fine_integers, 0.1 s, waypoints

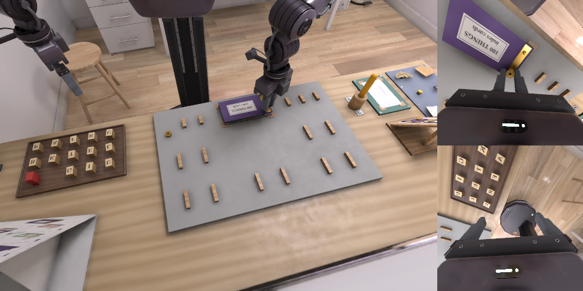R 350 -284 184, 0 0 -100, -76 -65 0, 110. L 353 285 56, 0 0 -100, -66 76 0, 18. Base. Camera 871 122 629, -54 0 -84, 3 100 -2
34951,-28420,18357,28466,-13218,-54,11000,35272,28498,5622,10984,-29432,17,1792,0,0,0

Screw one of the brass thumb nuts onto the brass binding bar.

34950,-28453,18360,28488,-13197,-36,11000,35306,28425,5560,-311,-31449,104,1429,-65,18,0
